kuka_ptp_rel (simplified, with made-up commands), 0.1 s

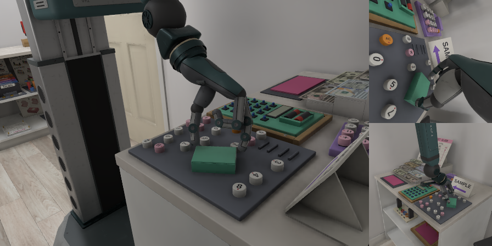R joints 4 58 111 -33 -38, 609 -46 830, 19 -38 -90, 90 43 1, 44, tips 15 7 125, 15 87 126, 6 44 74. Torso joints 731. Camera 880 -347 1041, -70 59 -40, 67 74 -7

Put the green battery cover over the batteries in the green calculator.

PTP_REL {A1 0.68, A2 -0.13, A3 -1.08, A4 2.92, A5 7.15}
GRIP(43.5)
